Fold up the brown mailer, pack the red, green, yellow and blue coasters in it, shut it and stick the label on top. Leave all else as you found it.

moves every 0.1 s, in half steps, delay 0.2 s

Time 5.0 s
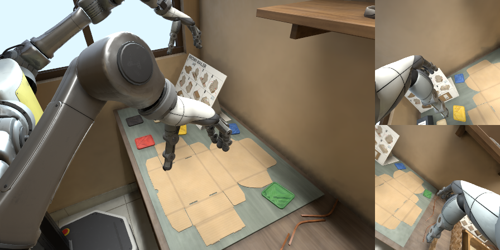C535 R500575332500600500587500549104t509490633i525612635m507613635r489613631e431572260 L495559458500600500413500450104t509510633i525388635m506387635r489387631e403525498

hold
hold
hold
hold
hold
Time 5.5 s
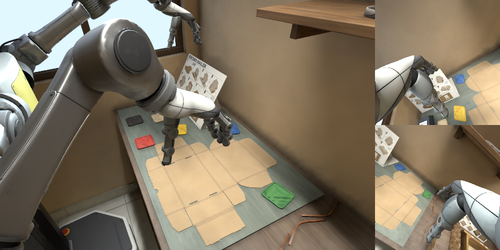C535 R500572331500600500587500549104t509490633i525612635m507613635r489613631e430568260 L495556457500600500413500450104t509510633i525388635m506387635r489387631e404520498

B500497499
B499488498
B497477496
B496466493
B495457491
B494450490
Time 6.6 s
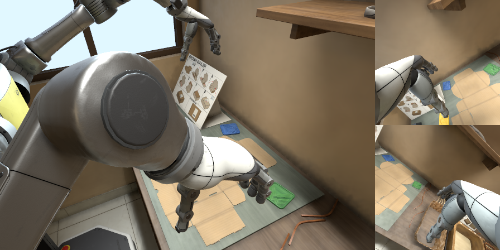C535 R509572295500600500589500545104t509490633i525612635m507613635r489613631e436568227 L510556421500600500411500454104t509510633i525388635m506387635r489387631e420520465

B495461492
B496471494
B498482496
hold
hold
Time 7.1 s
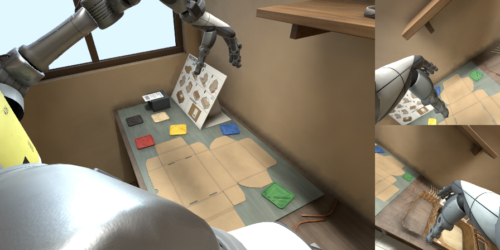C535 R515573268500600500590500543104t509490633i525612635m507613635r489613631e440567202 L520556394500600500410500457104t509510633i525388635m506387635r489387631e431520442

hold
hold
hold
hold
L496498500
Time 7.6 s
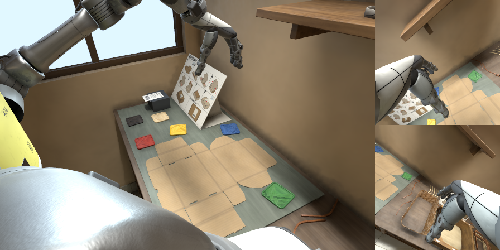C535 R515572267500600500591500542104t509490633i525612635m507613635r489613631e440568201 L520556393500600500410500457104t509510633i525388635m506387635r489387631e432520440

hold
hold
hold
L464520521
L433542541
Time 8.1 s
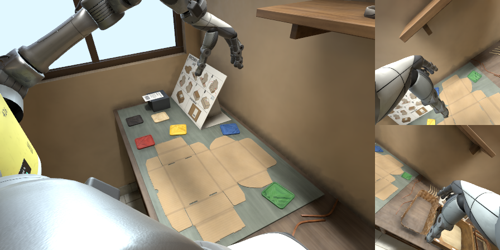C535 R515572267500600500591500542104t509490633i525612635m507613635r489613631e440568201 L520556393500600500409500457104t509510633i525388635m506387635r489387631e432520440

L418552557
L416552558
L417552554
L421552551
L421552549
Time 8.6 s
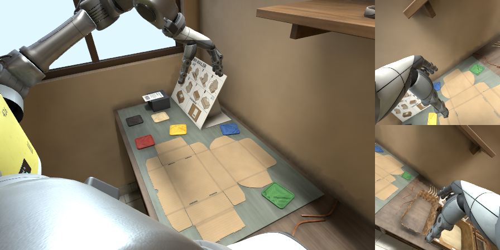C535 R515572267500600500591500542104t509490633i525612635m507613635r489613631e440568201 L505566403501600500409501458104t509510633i525388635m506387635r489387631e422524456

L419552550
L417554554
L422550552
L449530532
L480510512
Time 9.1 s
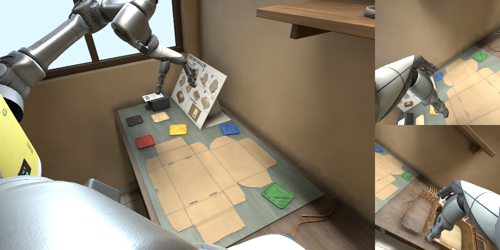C535 R515572266500600500591500542104t509490633i525612635m507613635r489613631e440568201 L485581416501600500409501458104t509510633i525388635m506387635r489387631e406530473

hold
hold
hold
hold
L492498503
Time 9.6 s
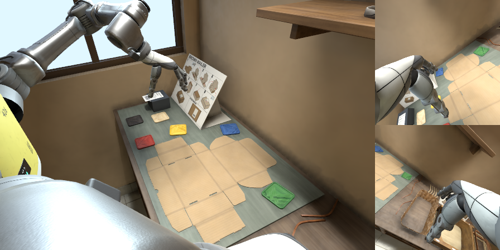C535 R515572266500600500591500542104t509490633i525612635m507613635r489613631e440568201 L479585419500600500409500458104t509510633i525388635m506387635r489387631e401532477

L492496503
L494496504
L495498502
hold
hold
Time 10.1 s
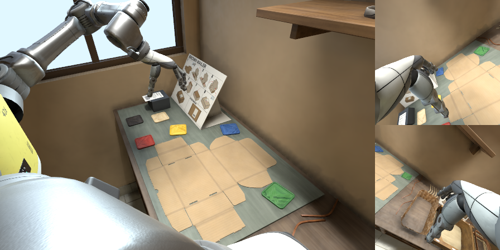C535 R515572267500600500591500542104t509490633i525612635m507613635r489613631e440568201 L478584420500600500409500457104t509510633i525388635m506387635r489387631e400532478

hold
L496500499497500501500
L493504491493500502500
L487508482486498503500
L481512471478498507500e498510506
L474514462468496511500e495512507
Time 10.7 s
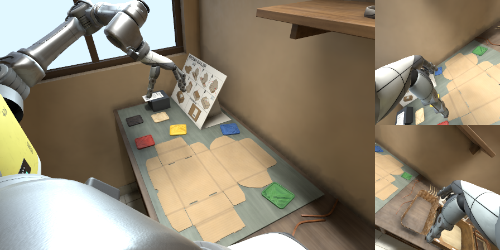C535 R515572266500600500591500542104t509490633i525612635m507613635r489613631e440568201 L477585419499600497410497457104t509510633i525388635m506387635r489387631e400532478

L469514452460494515500e494518510
L466510444451490516500e491522512
L462502436443486519500e491528514
L460492431438482523500e490534515
L461478427430478527500e485534516
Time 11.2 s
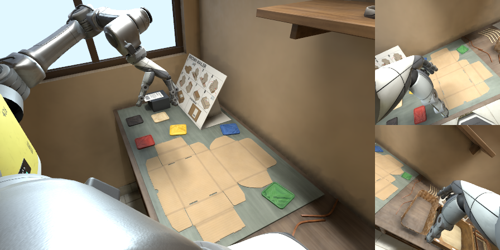C535 R515572267500600500591500542104t509490633i525612635m507613635r489613631e440568201 L470589404489592463414472457104t509510633i525388635m506387635r489387631e398536480

L468464428424474531500e482538519
L476448435420468536500e482544519
L488430446413462542500e480546518
L503416465411456547500e475548520
L522408487409450553500e474548518
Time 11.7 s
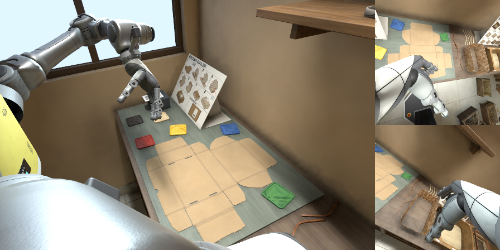C535 R515572266500600500591500542104t509490633i525612635m507613635r489613631e440568201 L462578384485546412438427473104t509510633i525388635m506387635r489387631e395544484

L542408514406446560500e469552520
L560418544404442566500e468550516
L577434574404438572500e464548516
L589460605406436578500e461552517
L594492628407436582500e462552515
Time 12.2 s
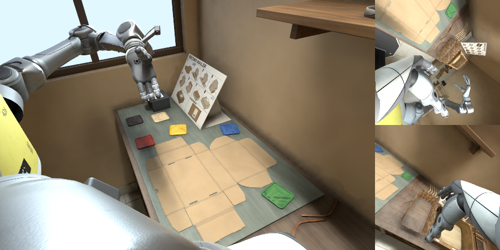C535 R515572267500600500591500542104t509490633i525612635m507613635r489613631e440568201 L475552385530469410487405529104t509510633i525388635m506387635r489387631e387554489

L589522641408438585500e463546512
L576540638410442583500e467540509
L560540617414450579500e477532504
L543544596418458574500e486528503
L530558578423464573500e489522500
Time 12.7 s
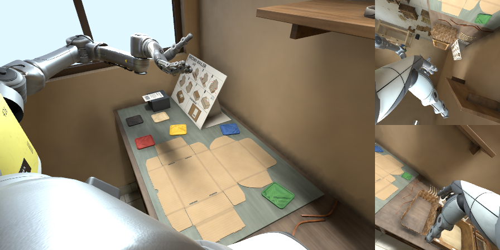C535 R515572267500600500591500542104t509490633i525612635m507613635r489613631e440568201 L500554421592469476510459591104t509510633i525388635m506387635r489387631e378564492

L516572564425468574500e489518500
L503584548428470575500e489520502
L489590534437472575500e496516500
L482600530450474575500e500514500
L477598526465476574500e507510498
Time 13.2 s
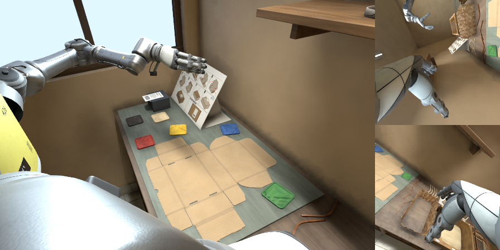C535 R515572267500600500591500542104t509490633i525612635m507613635r489613631e440567201 L506575439594532506485526595104t509510633i525388635m506387635r489387631e375568493

L467592513477482572500e514508497
L454582502481488568500e514506497
L446568490483494562500e514504497
L440554483487498557500e511500498
L439540481489502551500e511500498
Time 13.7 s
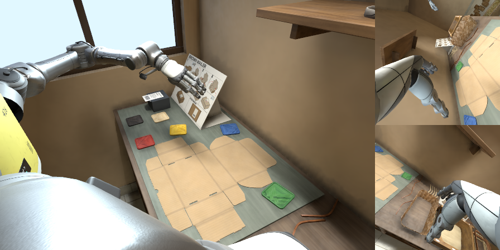C535 R515572267500600500591500542104t509490633i525612635m507613635r489613631e440568201 L497602443555584504450529581104t509510633i525388635m506387635r489387631e376571492

L442530478489504545500e511500498
L448520480490506537500e517502496
L455512483493506529500e510504497
L465508486493506523500
L476504491496504516500
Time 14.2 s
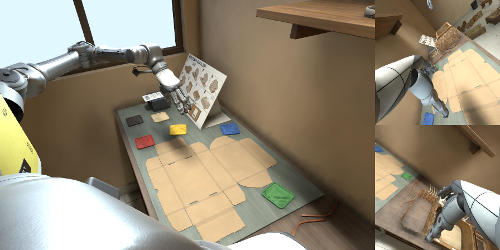C535 R515572267500600500591500542104t509490633i525612635m507613635r489613631e440568201 L481612437517598494443515580104t509510633i525388635m506387635r489387631e378572492

L486502497499502508500
L494498500
hold
hold
hold
hold
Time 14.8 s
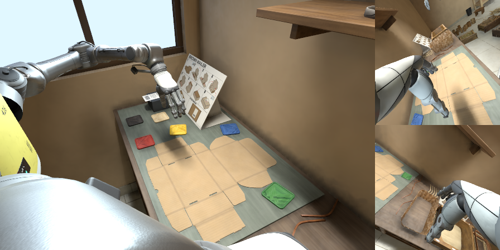C535 R515572267500600500591500542104t509490633i525612635m507613635r489613631e440568200 L476613436507599491443511582104t509510633i525388635m506387635r489387631e378572492

L498498499
L499498497
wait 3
R497500501
R501504503502498501500
R507514503503494503500e511514504
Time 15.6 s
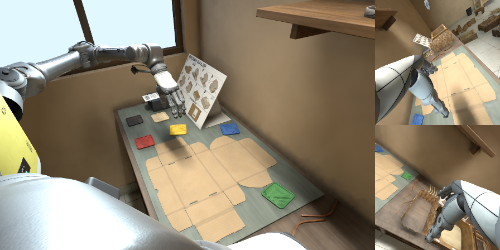C535 R515572267500600500591500542104t509490633i525612635m507613635r489613631e440568201 L476613435507599491443511582104t509510633i525388635m506387635r489387631e379572492

R515526506505490504500e518526509
R522536509509486505500e520536510
R530546518510480506500e527536514 L500498500
R534558528512476507500e531548518
R538570540515472506500e539554526
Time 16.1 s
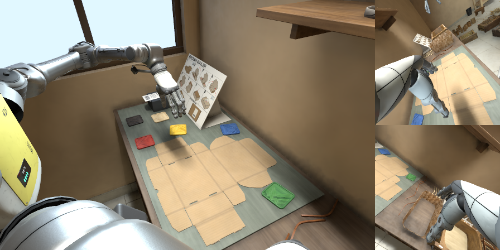C535 R519579268496600505586501550104t509490633i525612635m507613635r489613631e443573202 L476613435507599491443511582104t509510633i525388635m506387635r489387631e379572492

R542576557518468505500e548560536
R545582577518464505500e559560546
R545584596518460503500e568558558
R542584615517456500500e574554569
R537582634517454496500e576546576
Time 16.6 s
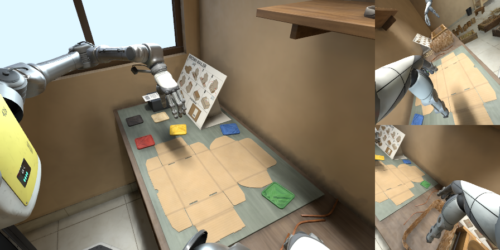C535 R531599284486598515568498573104t509490633i525612635m507613635r489613631e454586210 L476613435507599491443511582104t509510633i525388635m506387635r489387631e379572492

R529578648514454492500e580536586
R519570657512454490500e579526595
R510562660509454488500e577514600
R503554655506456485500e571500600
R497548647505458482500e565492600
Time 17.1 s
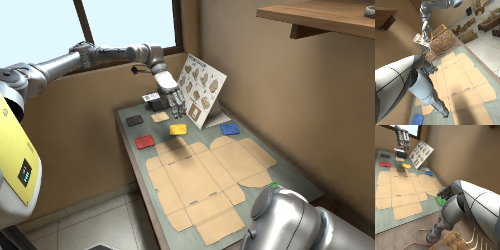C535 R539620321481596519531487594104t509490633i525612635m507613635r489613631e475596231 L476613435507599491443511582104t509510633i525388635m506387635r489387631e379572492

R492540634503460482500e557484597
R489532618501464481500e550478592
R489526601499470480500e541474582
R492520583498474482500e532474572
R492514565498478484500e524476561
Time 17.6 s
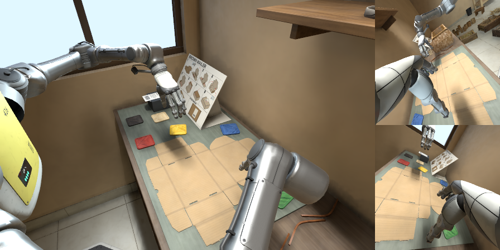C535 R539632356488598514492485599104t509490633i525612635m507613635r489613631e492593256 L476613435507599491443511582104t509510633i525388635m506387635r489387631e379572492

R495510547499484487500e518480548
R495506530499490491500e512486535
R497500514500494496500e507494522
Re503502514
R498498499
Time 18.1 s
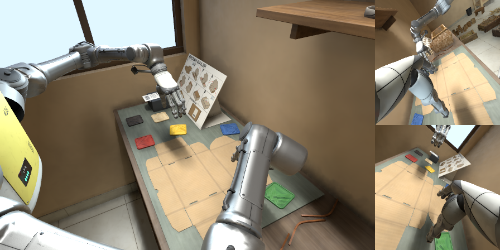C535 R538636370496599511475489596104t509490633i525612635m507613635r489613631e498587270 L476613435507599491443511582104t509510633i525388635m506387635r489387631e379572492

hold
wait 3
R496496499
hold
R497496497
hold
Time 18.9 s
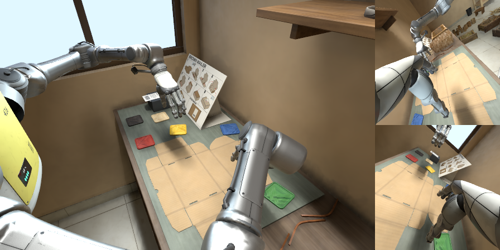C535 R538636370497599511475489596104t509490633i525612635m507613635r489613631e498587270 L476613435507599491443511582104t509510633i525388635m506387635r489387631e379572492

hold
hold
Li499500500m500503500
Li497500500m499521497r499514501
Li494500500m499551481r499542493
Li493500500m500559455r500565465
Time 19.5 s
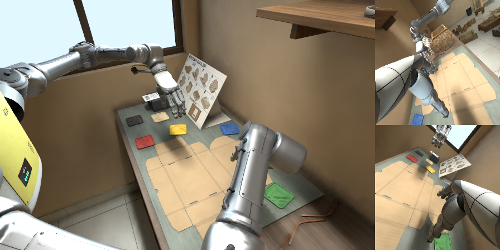C535 R538636370497599511475489596104t509490633i525612635m507613635r489613631e498586270 L476613435507599491443511582104t509510633i524388635m506389635r489387631e379572492

Lm501540451r501551445
Lm501515466r502526453
hold
Lm500501496r501501493
Lr500499495
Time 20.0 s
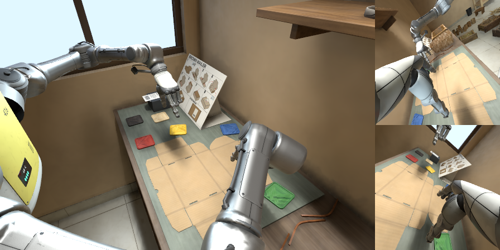C535 R538636370497599511475489596104t509490633i525612635m507613635r489613631e498586270 L476613435507599491443511582073t509510633i517389635m506453583r489457578e379572492

Ri499500500m500497500 Lr500499496
Ri497500500m499479497r499486501
Ri494500500m499449481r499458493
Ri493500499m500441454r500435464
Rm501460451r501449445
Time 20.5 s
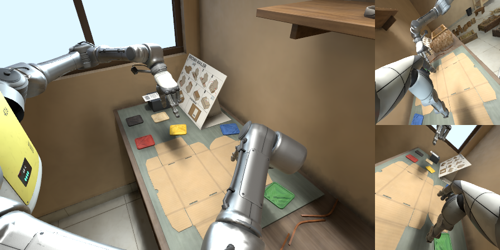C535 R538636370497599511475489596100t509490633i523612635m506599634r488605632e498586270 L476613435507599491443511582073t509510633i517389635m506453580r489456571e379572492

Rm501485466r502474454
hold
Rm500499496r501499493
Rr500501495
Rr500501496
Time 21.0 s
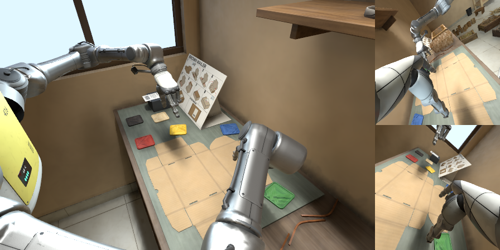C535 R538636370497599511475489596074t509490633i517612634m506547581r489542576e498586270 L476613435507599491443511582073t509510633i517389635m506453580r489456571e379572492

Rt500503501i499493502 L498500499t500497501i499501501
R498504499t501507501i499490502r500500499 L509516504t501493501i499505501
R498510499t502510501i500487501 L522532510t502490501i500508501
R498516499t502511500i500489500 L527542513t502489500i500510500
R498516499t501509499i500490497 L527544513t501491500i500510500
